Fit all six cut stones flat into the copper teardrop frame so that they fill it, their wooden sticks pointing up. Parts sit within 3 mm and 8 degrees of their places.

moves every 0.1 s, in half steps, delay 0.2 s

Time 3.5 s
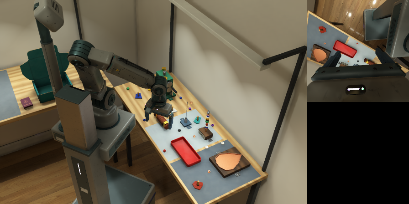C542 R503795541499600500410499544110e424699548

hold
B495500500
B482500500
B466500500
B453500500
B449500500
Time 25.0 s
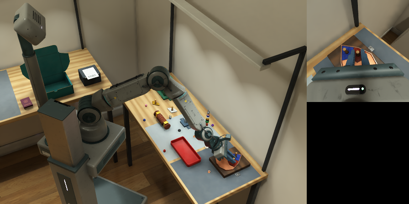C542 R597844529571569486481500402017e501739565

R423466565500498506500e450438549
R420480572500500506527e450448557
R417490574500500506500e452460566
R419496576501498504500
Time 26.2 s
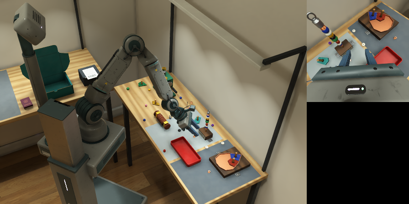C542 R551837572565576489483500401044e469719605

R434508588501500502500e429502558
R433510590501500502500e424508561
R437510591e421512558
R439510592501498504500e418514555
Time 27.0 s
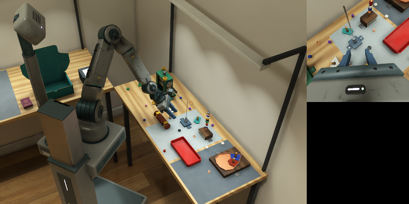C542 R524840609562578491485500401044e436723628

R461512589
R472514576501498502500
R489516553
R502516532
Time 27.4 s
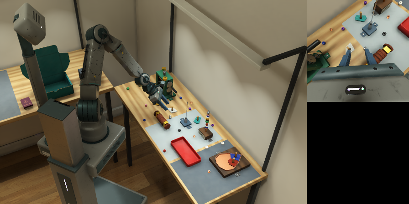C542 R515843628560579491485500401044e423729635

R505512514500500502500
hold
R500500500
hold
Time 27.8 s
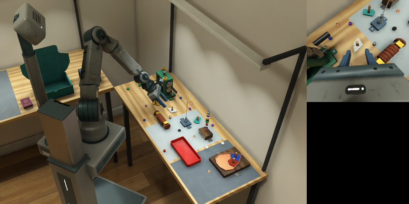C542 R515846634559580491485500401044e423732637

R502502500
R513510497
R529520493
R541528492
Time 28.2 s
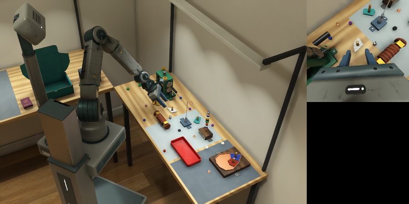C542 R515846634559580491485500401044e424732637

R543530493
R534526494
R526518496
R515508498
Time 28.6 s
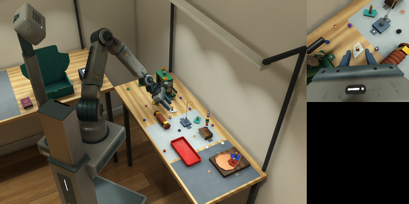C542 R523852633559580491485500401044e434737639

R504502499
hold
hold
R500500502500500500478
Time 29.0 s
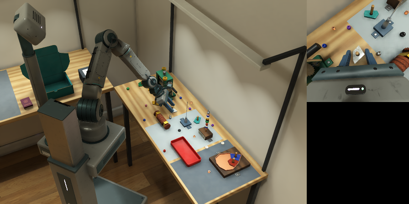C542 R525853632559580491485500401044e436737639

R501500502500500500460
R501500502500500500470
hold
hold
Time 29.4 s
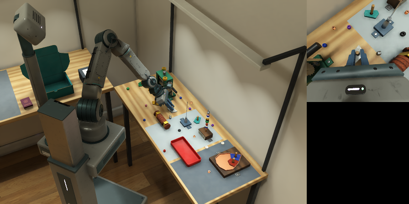C542 R525853633559580491485500401009e436738639

R500496500
R499478496500498500500
R499458489500492500500
R498436468500480500500
R499426446500470500500
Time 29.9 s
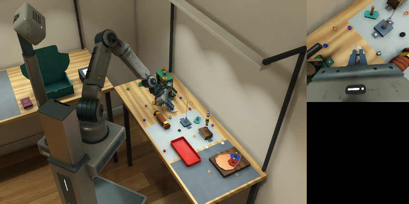C542 R525851632559580492486500401008e435733636

R500430428500466500500e545398390
R504440419500464502500e555406374
R510450414500462502500
R514458413500462502500
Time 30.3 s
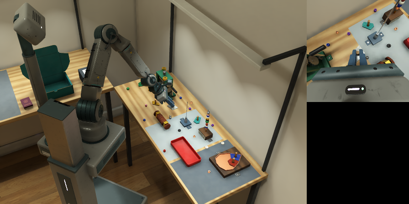C542 R525837621560580505508500400008e443714616

R520464412500462502500e551454375
R525472411500462502500e546468386
R529480410500462502500e545482396
R535486412498462501500
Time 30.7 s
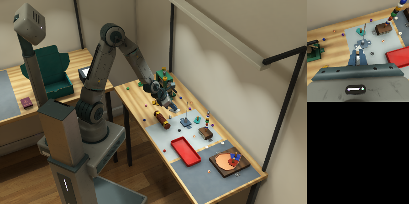C542 R528828603555581520535500406008e453703590

R541492411498462501500
R545496412498462501500
R549502415500462502500
R552506418500462502500
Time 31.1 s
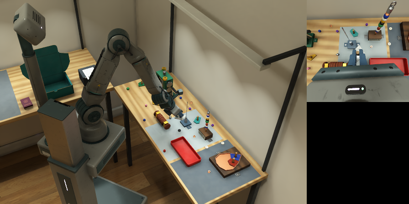C542 R537825583546581536562500421008e463704574

R556510419498462500500
R560512420499462498500
R561516423500462498500
R564518426502462499500
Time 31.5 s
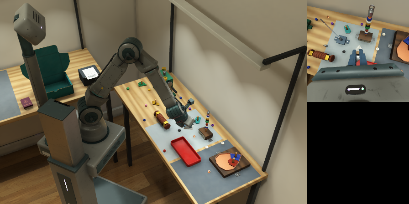C542 R547826568536582545579500438008e478713567

R566520428502464499500
R567522433500464498500
R568522435500462498500
R568524437500462498500
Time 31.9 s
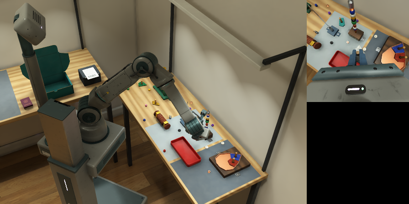C542 R561830553522581555592500462008e494728557

R564526442502464499500
R559528449502464499500
R548528459500468498500
R535530470500472498500
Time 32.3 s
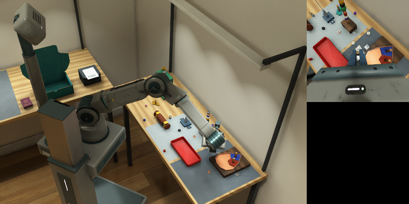C542 R574836540507580560599500488008e506750545

R520530485500482498500
R510528492500492500500
R504516499
hold
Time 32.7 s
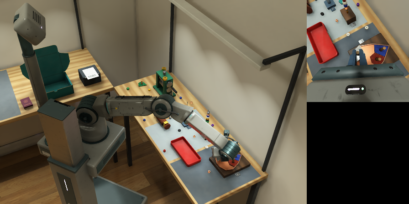C542 R581843534497580560600500505008e509767537

hold
hold
hold
R500502498500498500500
R503506497
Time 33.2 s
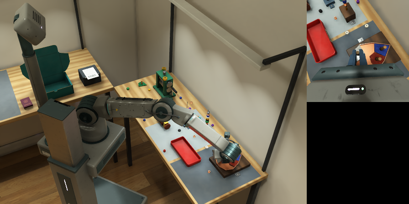C542 R581844534497580560600500505008e510767537

R502510499
R502510500
R498510500
R496508499
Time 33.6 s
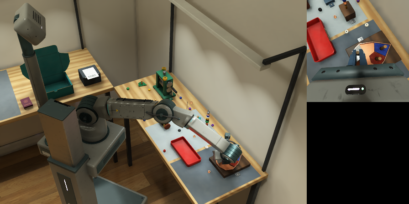C542 R581846534496580560600500506008e510770537

R498508500
R500508502
hold
hold
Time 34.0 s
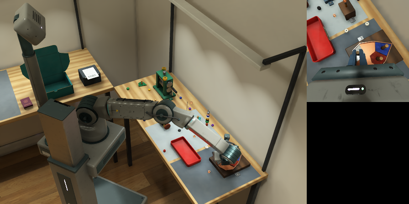C542 R581847534496580560600500506008e510770537

R498502500500500500510
R498502500500498500508
hold
hold
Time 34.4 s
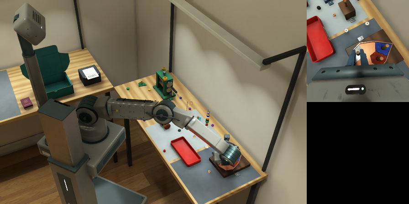C542 R581848534496580560600500507016e510771536

hold
hold
R500478494
R497454489
R487426493
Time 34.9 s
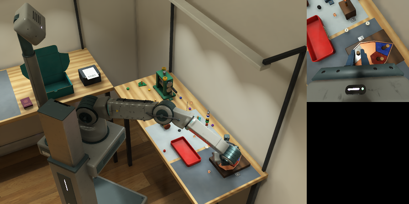C542 R581846533496580560600500507016e510770536

R472410503
R455410523
R439424544500500500527
R433442561
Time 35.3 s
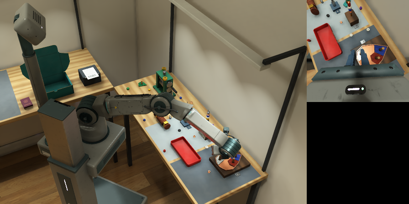C542 R574828535496580560600500507021e506754540

R429452568
R427462574
R428470579
R430478581
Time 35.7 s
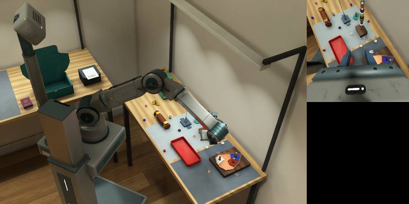C542 R561819548496580560600500507043e496732553

R431482583
R431484583500498500500
R433488586
R433492586
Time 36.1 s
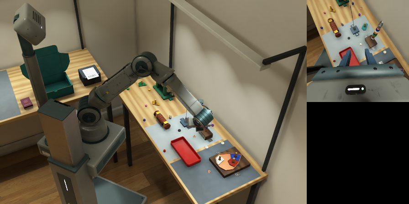C542 R546815565496580560600499507043e485718563

R434494588
R434496588
R436500589
R438504589
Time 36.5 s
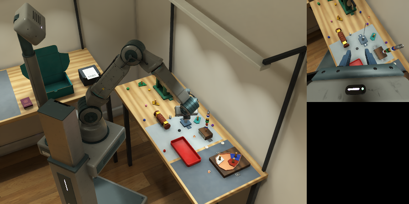C542 R531814586496580560600499508043e472709570

R439506592
R439508592
R439508592
R441512592
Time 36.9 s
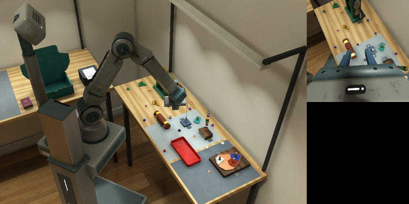C542 R519815602496580560600500508043e462704575

R443514593
R443516593500498500500
R443516593
R445520593
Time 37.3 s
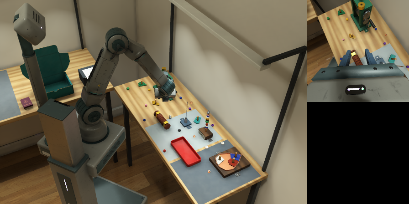C542 R507818621495580560600500508043e456702579

R447524594502500500500
R449526594
R449528594
R451530595
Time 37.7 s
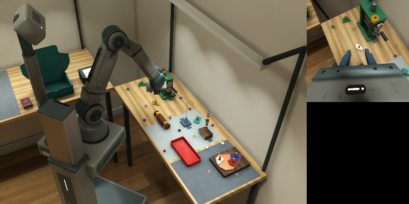C542 R495823643495580560600500509043e454703586

R453532593
R457536594500498500500
R459538595
R462544593
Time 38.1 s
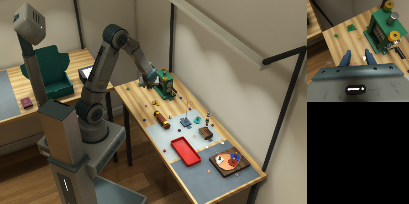C542 R485831663494580560600500510043e455707597

R465546588
R474546578
R481542565
R490536549
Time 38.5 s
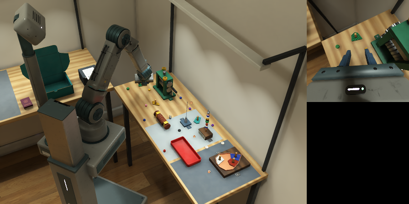C542 R479839679494580559600500510043e456715610

R496526532
R500514515
hold
R500500500
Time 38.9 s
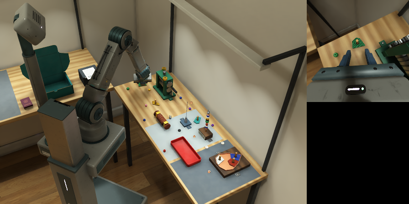C542 R477845686494580560600500510043e457721616

hold
R500502502
R498510514
R496520530
R497528545
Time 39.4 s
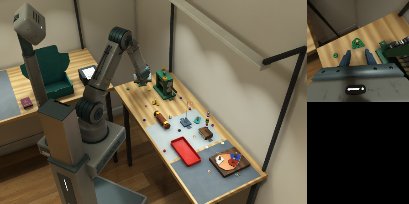C542 R477846687494580560600500510043e457722617

R496530547
R496526540
R497518528
R498510514
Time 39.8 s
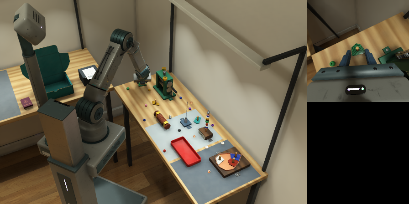C542 R476852697494580560600500510043e458728623

hold
hold
hold
R500498500500500500460
R500500500500500500460
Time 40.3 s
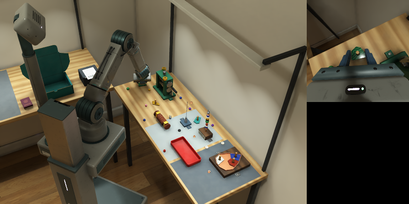C542 R476853698494580560600500510043e458730625

R500500500500500500474
hold
R500492498500502500500
R501474496500504500500
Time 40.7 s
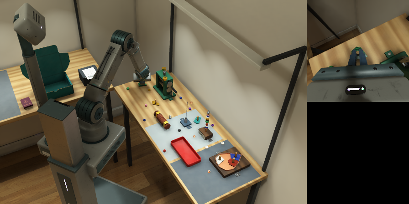C542 R476853698494580560600500510009e458730625

R501460494500514500500
R504456491500526500500
R505458487500534500500
R507458481498538500500
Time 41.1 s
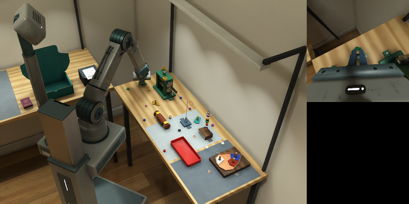C542 R477847697499580560600500502008e454724622

R508456475498538501500
R512454470498538501500
R515454467496538501500
R516454463496540501500
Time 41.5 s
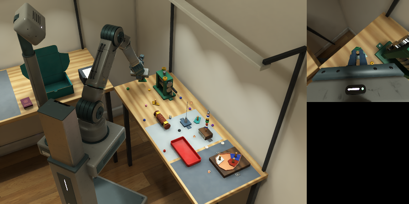C542 R479837692516581557596500473008e443716618

R517452457495538503500
R521452452495538503500
R524452448495538503500
R524454446495538503500
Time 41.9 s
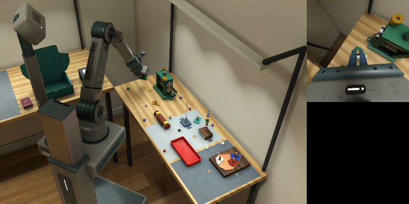C542 R482829685528583549587500450008e435709611

R526454440495538503500
R529456435495538505500
R530456433497538505500
R533458428497538503500
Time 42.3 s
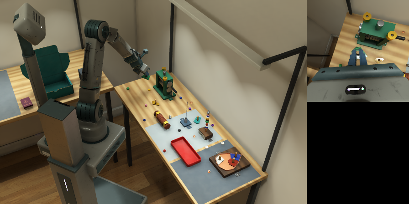C542 R488818671539585535567500426008e430703602

R536458425497538503500
R538460423497538503500
R541462420497538503500
R542466418497538503500
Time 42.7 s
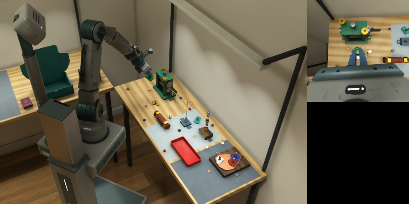C542 R495809656544587522544500410008e429698592

R543468414499538504500
R548470411500540502500
R550472410500540502500
R552476408498538500500
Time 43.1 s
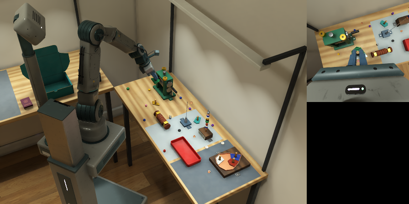C542 R503803640546588511522501402008e429695584

R555478407498538500500
R557482405500538498500e504498491
R558486403500538498500
R560490404499538498500
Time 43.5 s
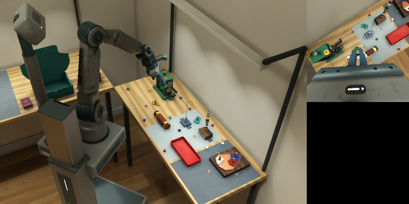C542 R515798618547588496490500401008e430694579

R562494404499538498500
R566498405497538495500
R565502407497538495500
R567506408497538495500
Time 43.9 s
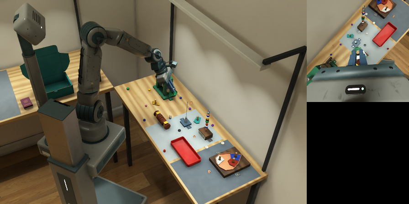C542 R528797598546587482463500407008e434695582

R567510410497536495500
R568514410497536495500
R570516413497536495500e567536544
R571522417497536495500
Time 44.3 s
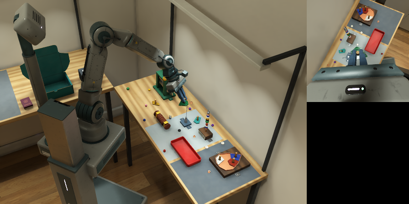C542 R540798582542586470443500418008e445700589

R570526421495536495500
R572530421495536497500
R571534423495536497500
R572540428497536497500
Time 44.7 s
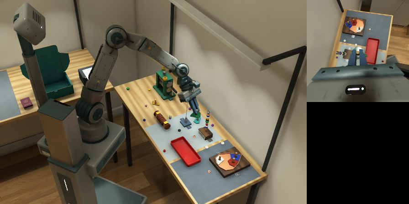C542 R555803564535584458423500436008e462710596

R573544434497536497500
R574550438497536497500
R572556444495536497500
R569562449497536497500e592610486
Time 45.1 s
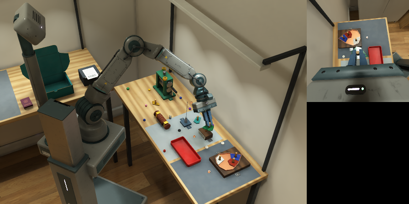C542 R570812550523582448409500459008e482726597

R565568457498536500500
R558576465498538500500
R548580475498534500500
R532580488499526498500
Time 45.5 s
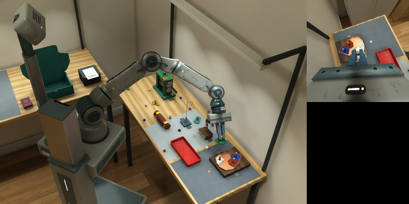C542 R586827539506580441401499489008e501751591

R517566496500516498500
R508550500
R502530499
hold
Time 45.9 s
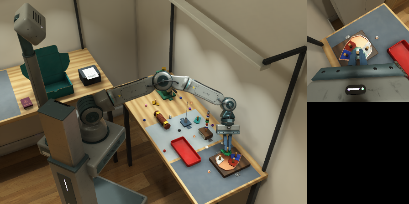C542 R590842537498580440400500502008e509768585

R500502502
hold
R500500500
R500500500500502500500
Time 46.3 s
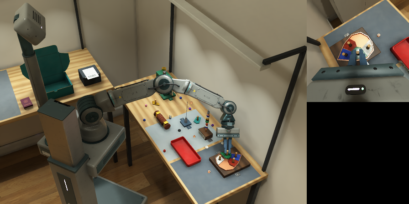C542 R591844537499580440400500502008e509769585

R498504501
R497508503500502500500
R498512501
R500510502
R500508502
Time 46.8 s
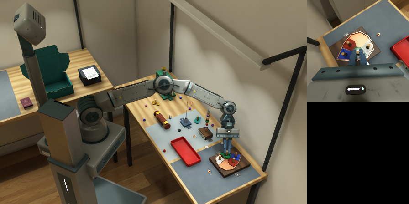C542 R590845537498580440400500503008e509770585

R500506502
R500510502
R500510502
hold
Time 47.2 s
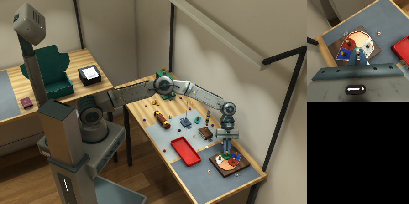C542 R590847537498580440400500503008e509771585

hold
R500502502500500500510
R500502502500500500508
R500502502
